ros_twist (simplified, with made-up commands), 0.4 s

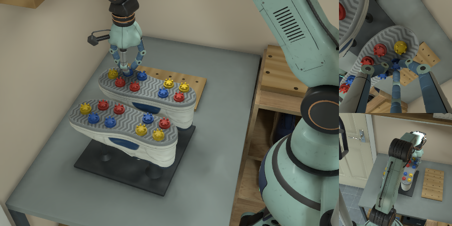R 521 -103 215, 0 -1 -100, 22 -98 0, 18, tips 0 -16 147, 17 7 147, -13 10 147. Base. Camera 144 714 895, 21 -69 -70, -95 -30 1

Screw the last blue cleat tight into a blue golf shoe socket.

twist: {linear: {x: -0.104, y: 0.019, z: 0.095}, angular: {x: 0.00, y: 0.00, z: 0.45}}
gripper: {position: 0.044}
thumb: {thumb_x: 0.000, thumb_y: -0.035, thumb_z: 0.000}
index: {index_x: 0.022, index_y: 0.016, index_z: 0.000}
middle: {middle_x: -0.030, middle_y: 0.015, middle_z: 0.000}
cmd_vel: {linear: {x: 0.000, y: 0.000}, angular: {z: 0.000}}
